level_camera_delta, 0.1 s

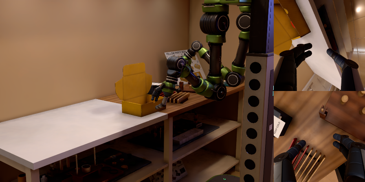R 327 424 2482, -9 97 25, 98 5 18, 73, tips 0 -46 145, 12 44 146, -12 45 147. L 97 446 1784, -49 76 41, 18 56 -81, 39, tips 0 29 146, 12 -28 146, -12 -28 147. Base. Camera 563, 0 21 98, 100 1 0

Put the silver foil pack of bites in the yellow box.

R538499559501515502501t500500500i500501500m500501500 L500500500500500500501t500500500i500500500m500500500 B500500500
